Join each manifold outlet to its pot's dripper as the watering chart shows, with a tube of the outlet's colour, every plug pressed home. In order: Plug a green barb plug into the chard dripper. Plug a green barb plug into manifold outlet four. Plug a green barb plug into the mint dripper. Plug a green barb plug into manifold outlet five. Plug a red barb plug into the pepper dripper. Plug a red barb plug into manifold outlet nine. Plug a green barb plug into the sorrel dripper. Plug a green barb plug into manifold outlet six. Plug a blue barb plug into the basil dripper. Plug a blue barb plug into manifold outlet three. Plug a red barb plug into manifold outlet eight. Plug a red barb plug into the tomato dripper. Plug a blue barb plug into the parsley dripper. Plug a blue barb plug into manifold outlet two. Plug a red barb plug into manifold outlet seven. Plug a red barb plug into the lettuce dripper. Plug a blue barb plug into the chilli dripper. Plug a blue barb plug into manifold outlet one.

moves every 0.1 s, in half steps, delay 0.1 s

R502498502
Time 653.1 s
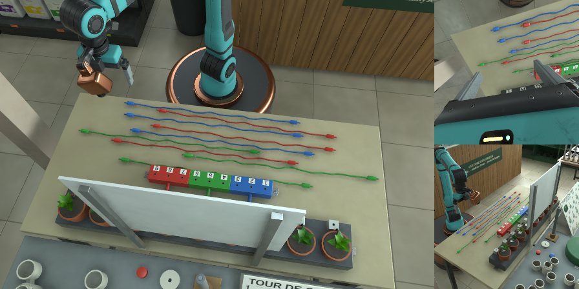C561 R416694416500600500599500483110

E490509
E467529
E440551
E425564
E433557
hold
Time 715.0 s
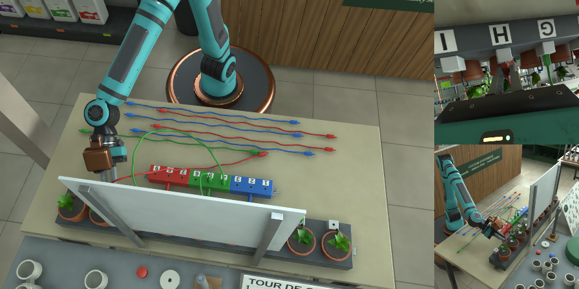C561 R415733340509548413599500511015

R504518502
R504514502
R502508502
R502504502
R502500502
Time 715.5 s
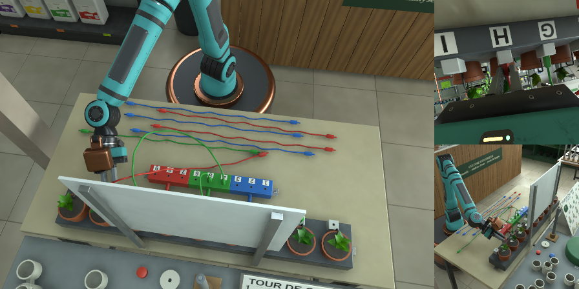C561 R415733340509548413599500510014

hold
hold
R504500502502500500510
hold
R502496504
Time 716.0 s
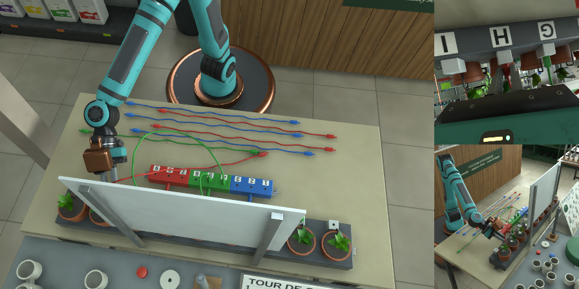C561 R415733340509549414599500511024

R500474518
R498442536
R500398540502502500500
R500364534506506501500
R502352536514512501500
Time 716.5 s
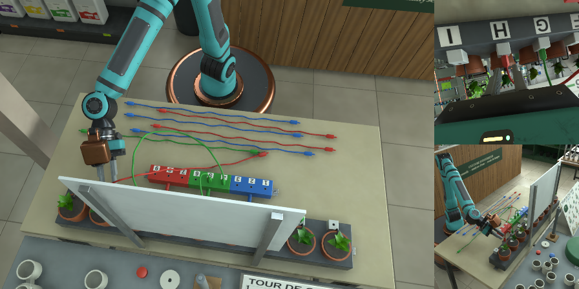C561 R414723345509550414599500510024

R505356555520518502500
R504388595526522502500
R507424633530528500500
R511464660534532499500
R520488672536534497500
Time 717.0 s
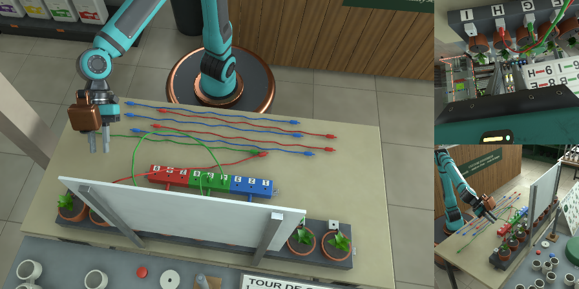C561 R415698363497564423600499495024

R550508653540536495500
R582522625539536491500
R616530580541536489500
R635536548540536488500
R649540524542538485500
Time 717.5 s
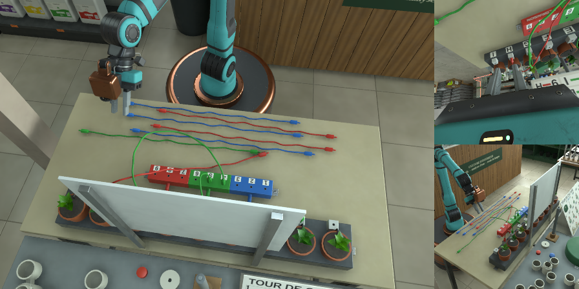C561 R430700391483583447595499468024

R659542517542540481500
R667544517542542475500
R671546518542542472500
R673548520541542471500
R675548520540542467500
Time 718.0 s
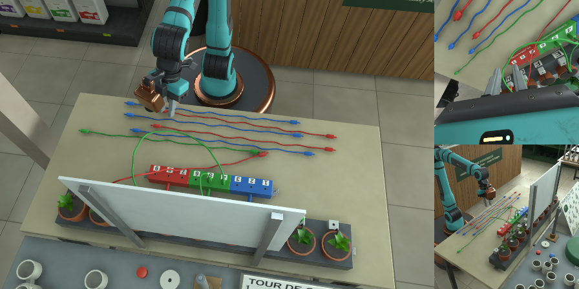C561 R464710395485597480580500440024

R674548522537542463500
R676548524533542462500
R676548525530540460500
R678548527528538461500
R677550526524536461500
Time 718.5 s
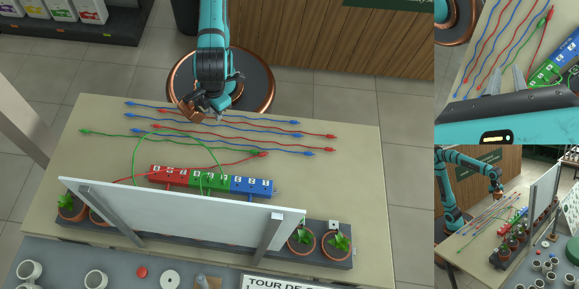C561 R502720399508600506557500418024

R676548526521536461500
R670548505517534462500
R658552476514530464500
R613554427512526468500
R561550386509524471500
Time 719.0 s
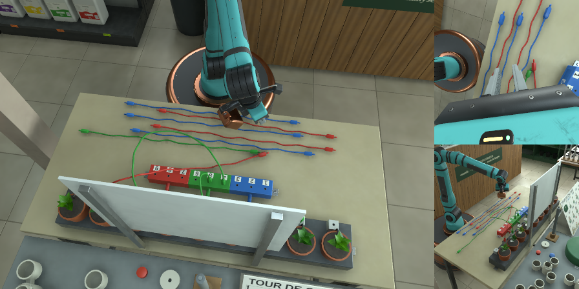C561 R537731400535593513534500406024

R515540376506518477500
R494530389503512484500
R493518428
R495508462
R500500485
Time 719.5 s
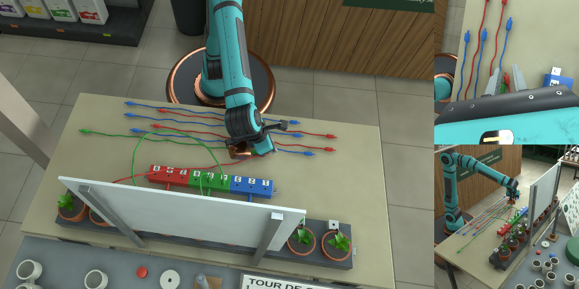C561 R541739377548587513524501403024

hold
hold
hold
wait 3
R497498503
R495500503
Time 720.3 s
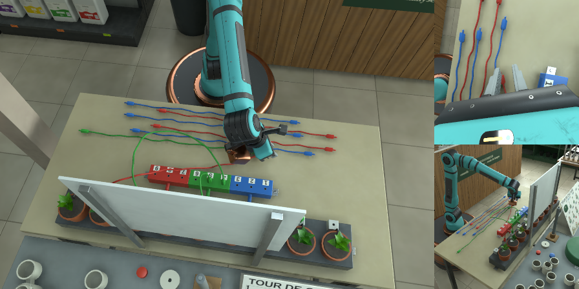C561 R541739376548587512524500403024

hold
R498498501
hold
hold
R475510502499510506491
R450522504497520512500
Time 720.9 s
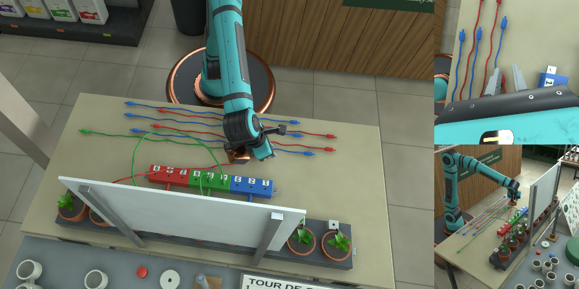C561 R540739376548587512523500403021

R427540505495530519500
R424550505496532522500
R443558504497524518500
R470558503
R490544501
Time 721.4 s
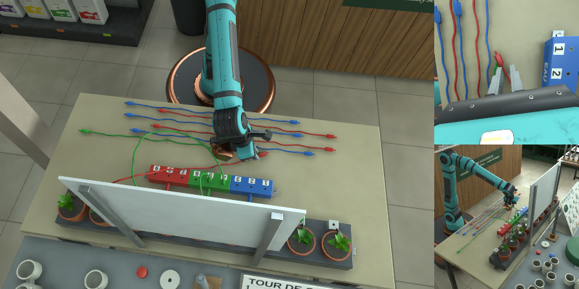C561 R527750377538592502504500400015

R498528502
hold
R500502502500500500484
hold
hold
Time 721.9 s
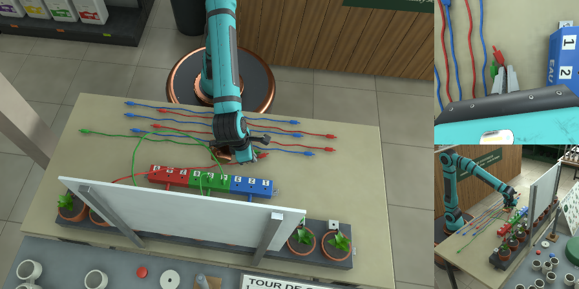C561 R526754377538593502504500400004

hold
hold
hold
R499496488
R497494478
R497496466
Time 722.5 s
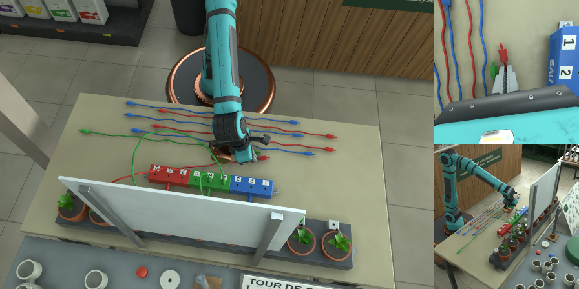C561 R526754376538593502504500400004

R497500468
R499500478
R498498490498500500521
hold
hold
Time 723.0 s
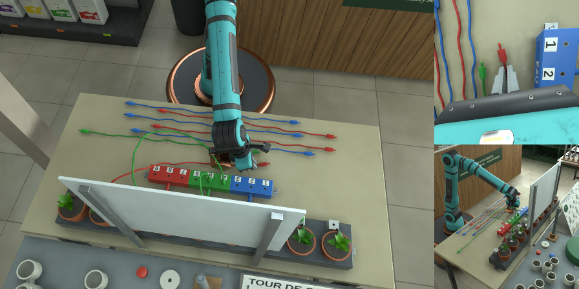C561 R526754370538593502504500400025

R500498502
R500492502
R506466504500502496500
R512438509500504490500
R531432517501508480500
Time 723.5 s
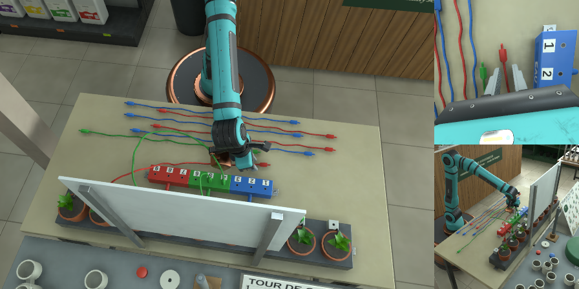C561 R527750371540592501503500400025

R545444526501508476500
R540470521500506480500
hold
hold
R500498502
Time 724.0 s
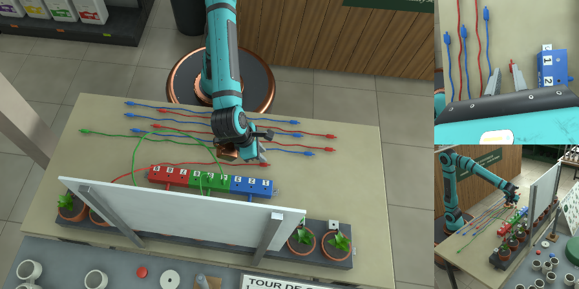C561 R533743374550587500499500400025

hold
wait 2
R502518490500506500500
R504538480500512500500
R506554482
R504552490
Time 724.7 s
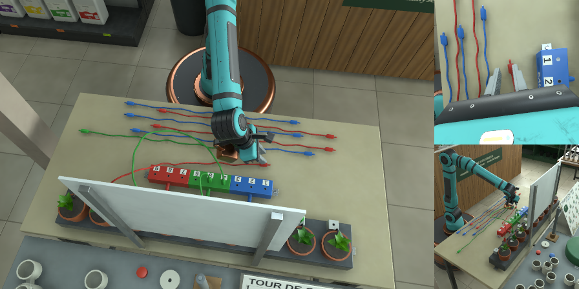C561 R534747372550587498495500400025

R500538500
R498524502
hold
R500500502500502500475
hold
